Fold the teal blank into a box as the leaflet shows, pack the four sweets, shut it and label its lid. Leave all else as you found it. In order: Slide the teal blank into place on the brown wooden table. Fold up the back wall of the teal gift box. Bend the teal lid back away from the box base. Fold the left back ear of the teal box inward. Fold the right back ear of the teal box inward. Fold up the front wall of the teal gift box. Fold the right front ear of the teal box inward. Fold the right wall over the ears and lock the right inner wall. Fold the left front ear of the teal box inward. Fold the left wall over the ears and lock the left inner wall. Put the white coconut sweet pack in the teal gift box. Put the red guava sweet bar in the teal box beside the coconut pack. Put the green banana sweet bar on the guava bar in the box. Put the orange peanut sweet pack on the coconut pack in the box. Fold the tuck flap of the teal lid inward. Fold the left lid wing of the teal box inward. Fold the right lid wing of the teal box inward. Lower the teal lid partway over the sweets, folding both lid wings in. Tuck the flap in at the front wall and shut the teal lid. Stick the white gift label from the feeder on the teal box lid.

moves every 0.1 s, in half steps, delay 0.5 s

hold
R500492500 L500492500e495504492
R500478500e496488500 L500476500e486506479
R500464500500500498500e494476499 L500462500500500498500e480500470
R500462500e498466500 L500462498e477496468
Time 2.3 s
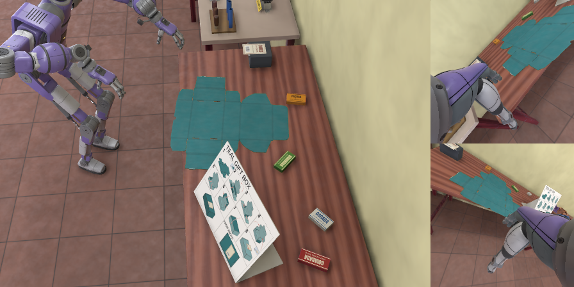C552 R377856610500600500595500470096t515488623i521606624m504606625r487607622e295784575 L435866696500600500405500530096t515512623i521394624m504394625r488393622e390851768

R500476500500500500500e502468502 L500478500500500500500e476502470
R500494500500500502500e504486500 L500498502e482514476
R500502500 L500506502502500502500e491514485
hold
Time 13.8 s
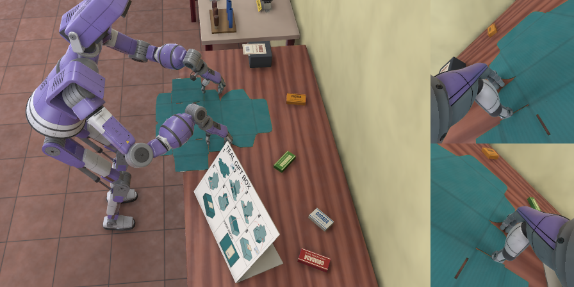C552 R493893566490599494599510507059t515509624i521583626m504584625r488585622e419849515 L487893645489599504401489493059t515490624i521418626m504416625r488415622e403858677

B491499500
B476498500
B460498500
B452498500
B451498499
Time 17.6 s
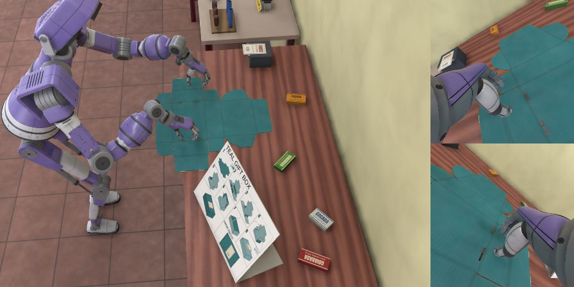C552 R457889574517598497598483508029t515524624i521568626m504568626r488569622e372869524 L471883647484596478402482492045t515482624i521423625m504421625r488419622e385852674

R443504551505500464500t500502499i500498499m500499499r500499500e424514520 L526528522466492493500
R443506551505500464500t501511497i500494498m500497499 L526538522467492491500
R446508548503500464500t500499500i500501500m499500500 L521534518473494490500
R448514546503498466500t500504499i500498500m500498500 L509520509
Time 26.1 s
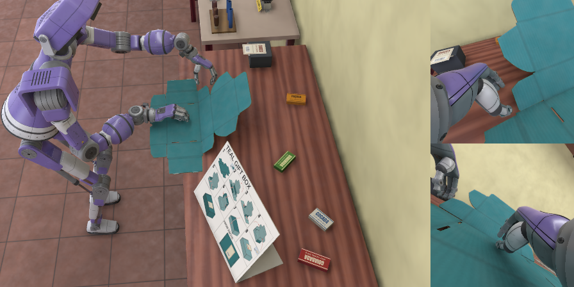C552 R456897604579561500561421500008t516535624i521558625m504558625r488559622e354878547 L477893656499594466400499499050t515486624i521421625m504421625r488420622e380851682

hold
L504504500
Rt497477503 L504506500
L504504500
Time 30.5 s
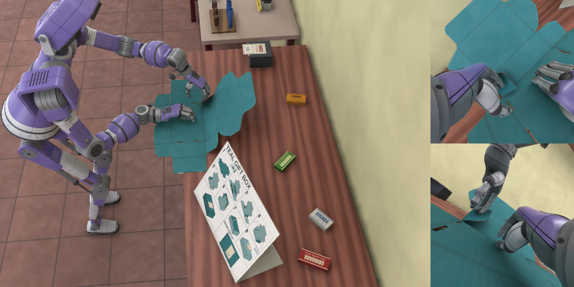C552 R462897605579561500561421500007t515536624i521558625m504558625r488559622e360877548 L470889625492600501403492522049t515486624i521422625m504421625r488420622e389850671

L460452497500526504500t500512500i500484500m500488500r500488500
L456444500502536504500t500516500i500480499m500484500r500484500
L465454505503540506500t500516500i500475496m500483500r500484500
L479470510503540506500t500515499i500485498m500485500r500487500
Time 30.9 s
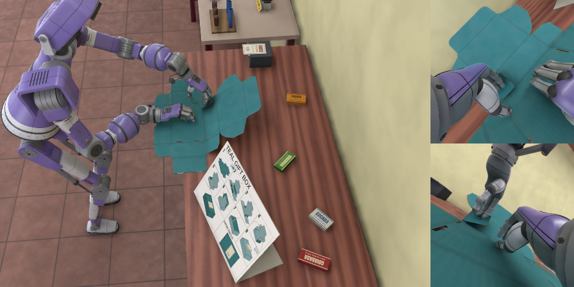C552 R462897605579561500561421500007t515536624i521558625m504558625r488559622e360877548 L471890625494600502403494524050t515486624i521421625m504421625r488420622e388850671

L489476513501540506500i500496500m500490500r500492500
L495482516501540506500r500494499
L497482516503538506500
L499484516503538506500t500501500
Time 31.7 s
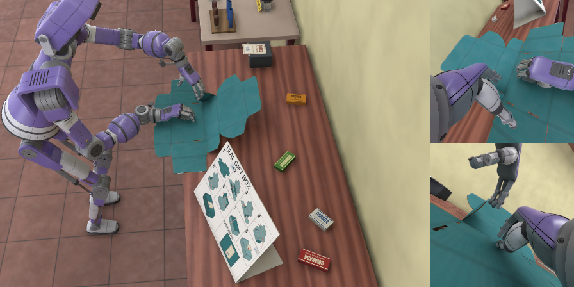C552 R462897605579561500561421500007t515536624i521558625m504558625r488559622e360877548 L460876627491599508426487566096t515511623i521393624m504394625r487394622e389842680

L505486512504540504500
L505492510504528504500
L504496504502512502500
Rt499480504 L502500500
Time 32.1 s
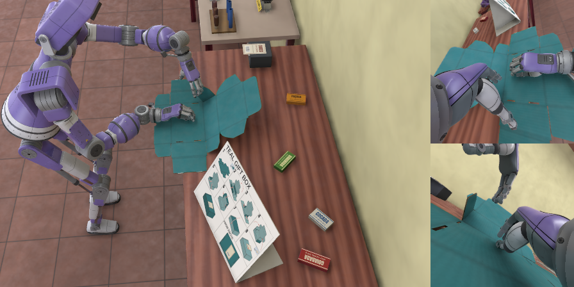C552 R462897605579561500561421500007t515536624i521558625m504558625r488559622e360877548 L460872631490598514448483584096t515512623i521394624m504394625r487393621e393837680

hold
Rt499480503
L516524503492506497500
L536556507483514492500
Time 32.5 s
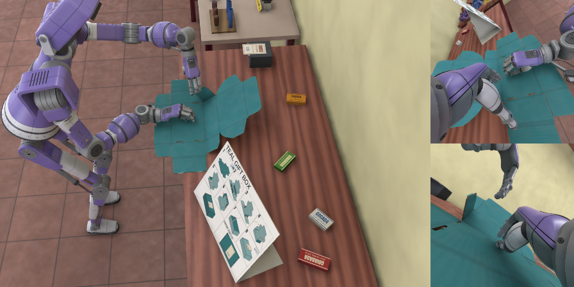C552 R462897605579561500561421500007t515536624i521558625m504558625r488559622e360877548 L461870634490598519469479593096t515512623i521394624m504394625r487393621e397833678

L547576510475518490500
L549578512473518488500
Rt498479502 L535554509481514490500
L516526503
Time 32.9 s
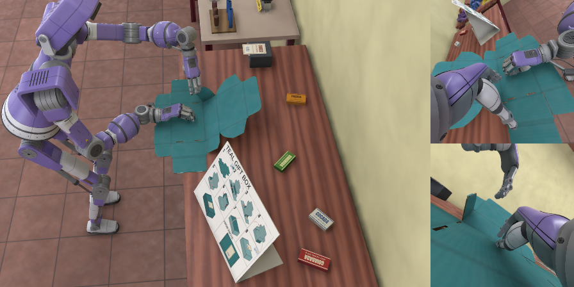C552 R462897605579561500561421500006t515537625i521558625m504558625r488559622e360877548 L461870633491598518470480593096t515512623i521394624m504394625r487393621e397834677

hold
Rt498479503
hold
Rt498479503
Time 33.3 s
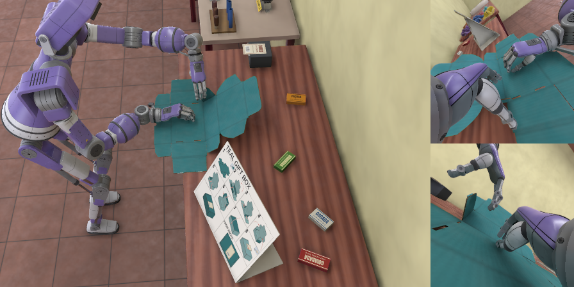C552 R462897605579561500561421500006t516537624i521558625m504558625r488559622e360877548 L470885635499600501481499598096t515512623i521394624m504394625r487393621e399837671

Lt501493501i500501500
Lt502487503i500509503
Lt503474505i501515504
Lt504465504i503515503
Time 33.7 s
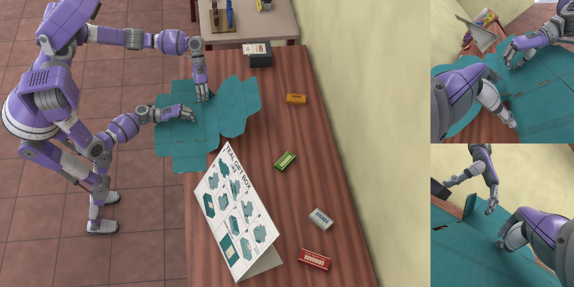C552 R463897605579561500561421500007t515536624i521558625m504558625r488559622e360877549 L471886635500600500483500598096t515512623i521394624m504394625r487393621e399836670

Lt503470502i503515503
Lt503475498i501515501
Lt502484497i500515500
Rt498479502 Lt501489497i499515500
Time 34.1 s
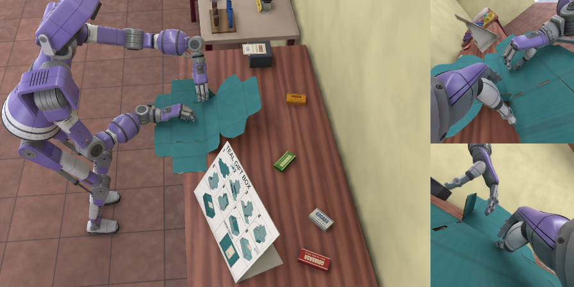C552 R463897605579561500561421500007t515536624i521558625m504558625r488559622e360877549 L471886635500600500483500598086t517499626i521402627m504394625r487393621e399837670

Lt501490496i499513499
Lt501491496
Lt501491496i499505499
Lt501493496
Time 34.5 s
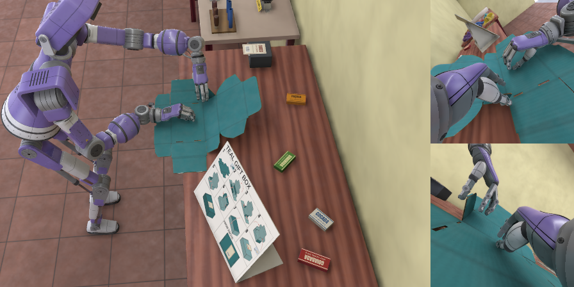C552 R463897605579561500561421500007t515536624i521558625m504558625r488559622e360877549 L471886635500600500483500598040t521464627i523425630m504394625r487393621e399837670

Rt498479503 Lt500494496i500499500
L498502498504500502500t499495497i500497501
L487508491515502507500t498492496
L477514482525506512500t498490495
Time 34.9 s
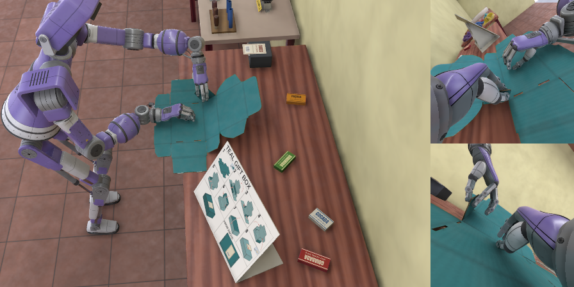C552 R463897605579561500561421500007t515536624i521558625m504558625r488559622e360877549 L471886635500600500483500598023t522454623i522438628m504394625r487393621e399837670

L474520478531508515500t498489494
L476522480531506517500t498490494
L477524482529506517500
Rt499480503 L481528482527506514500t498501501
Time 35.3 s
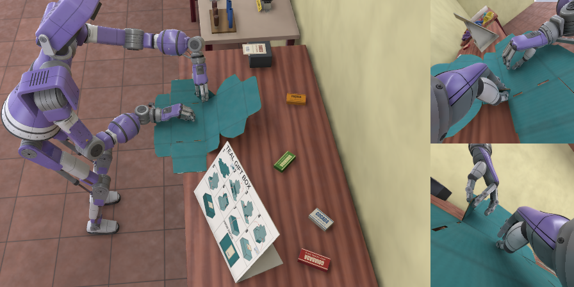C552 R463897605579561500561421500008t515536624i521558625m504558625r488559622e360877549 L470887635498600504483495598021t520451620i522435629m504394625r487393621e399836670

L489534489517504508500
L494534496t499499500
L496528504t500495497m500498500
Lt500492496
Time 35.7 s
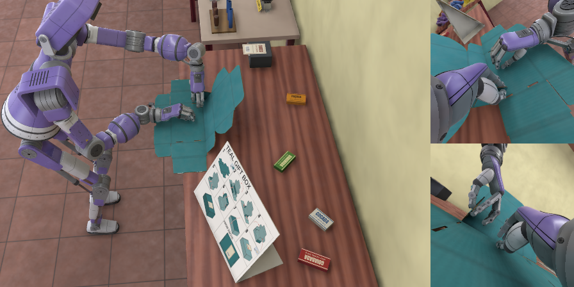C552 R463897605579561500561421500008t515535624i521558625m504558625r488559622e360877549 L464891631488596526490472596019t518446617i522429629m504394625r487393621e402835664

Lt500492495m500496501
Rt499480503 Lt500491494
R503512490499498506500t499475503i500505501m500505500r500505500
R507494466504494518500t499468501i500511500m500511500r500509500e498502458
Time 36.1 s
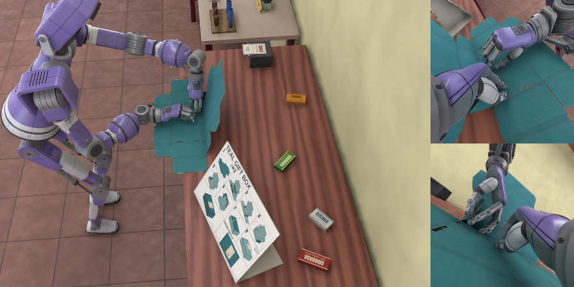C552 R462897604579561500561421500008t515536624i521558625m504558625r488559622e360876549 L463894629487594532492467594020t517449620i522431629m504398624r487393621e403836661

R511478443508490529500t497460499i500515500m500513500r500510499e500498432
R514478427507486533500t494462498m500512500r500510500e509492416
R515488419507486535500t493470497m500507500r500508500e522480406
R517498413507486535500t494480497i500502500e535468395
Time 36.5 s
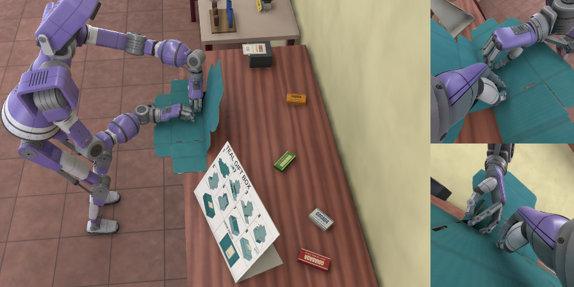C552 R463897604579562501562421500009t516535624i521559625m504559625r488560622e360877548 L463894629487594531492468594019t518448618i522430629m504398624r487393621e402836661

R520504409507486535500t495488497e540454389
R520506405507486535500t495496498e544440389
R520506403507486537500t495503500
R520502409507486535500t497511501
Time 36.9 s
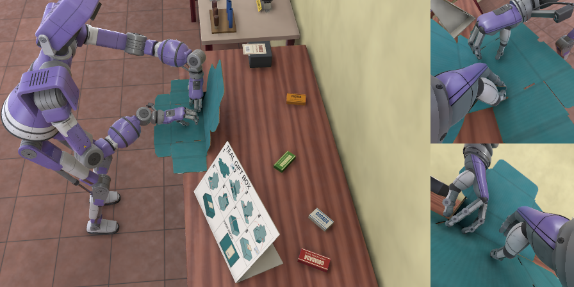C552 R465892591563577511577437501053t518506625i521573625m504574625r488572622e362875532 L463894629487594530492468595019t518447618i522430629m504397624r487393621e402836661

R522498410507488535500t501518502
R522498410507488537500t503517501
R525498414509488535500t503512500
R530498428507490531500
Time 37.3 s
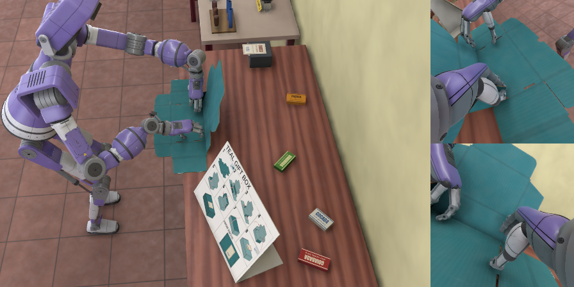C552 R468893572540589521591458506062t513498623i521574625m504575625r488575622e371863509 L463894629487594530492468594019t518447618i522430629m505398624r487393621e402836661

R534502451506494525500
R542506481502496518500t500501500
R546508506501498512500
R534506529499500508500
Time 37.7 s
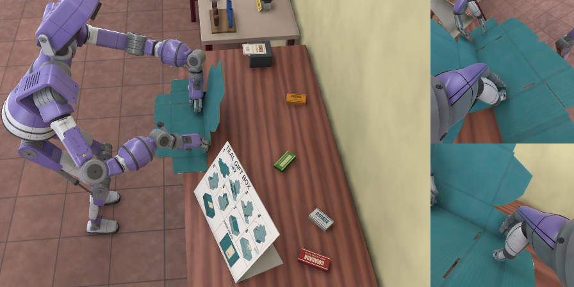C552 R471893553514595528597481513043t514517625i521574625m504575625r488575622e379846494 L463894629487594530492468594019t518447618i522430629m505398624r487393621e402836661

R515504539500500504500
R496502542
R481500537496498500500 L496522506
R460498525490496497500
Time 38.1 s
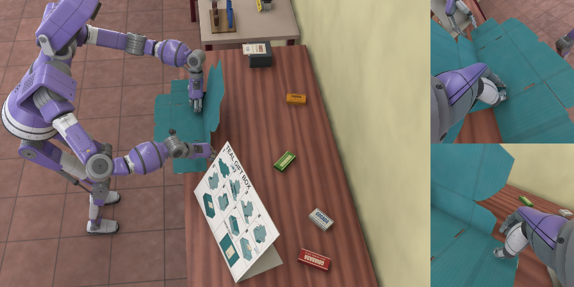C552 R479893548500595531599494516041t515519624i521574625m504575625r488575622e388841497 L463894629487594531492468594019t518447618i522430629m505398624r487393621e402836661

R446494517487492493500e472496470
R440490523483488489500e472494470
R443488533481484486500
R454490546479480488500
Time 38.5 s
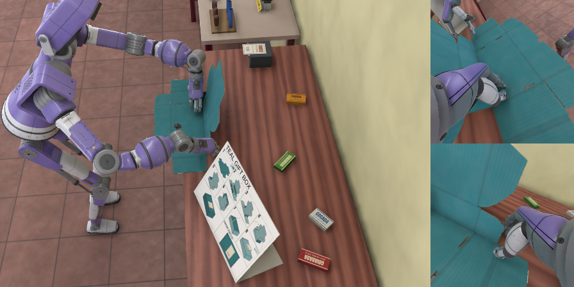C552 R479893556498595530598496517041t515519624i521574625m504575625r488575622e390842501 L463894629487594530492468594019t518447618i522430629m505398624r487393621e402836661

R469494558479480488500
R488498567485482489500i500498500
R502504570489486487500
R518512566495492484500
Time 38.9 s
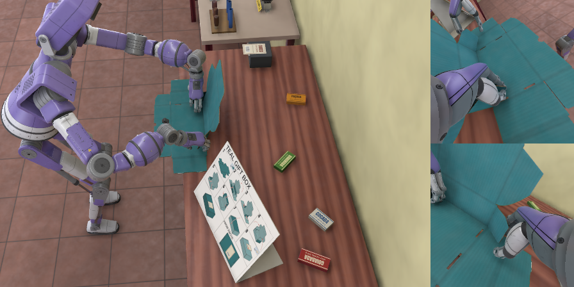C552 R468891559504598520597492523041t515519624i521575625m504575625r488575622e386842496 L463894629487594530492468594018t518447618i522429629m505398624r487393621e402836661

R525514556501494484500i501500500
R517510534i501501500
R507504511
Ri500501500
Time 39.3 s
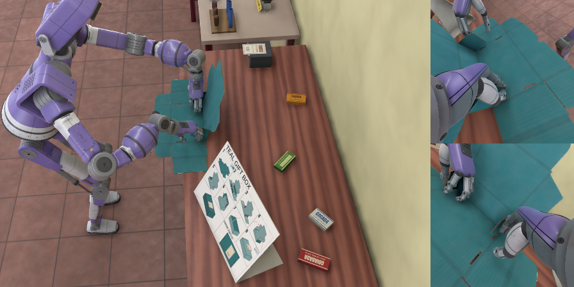C552 R463890573512599508591486538040t515519624i521573625m504575625r488575622e387846501 L463894629487594530492468595018t518447618i522429629m505398624r487393621e402836661

hold
hold
hold
R506504501
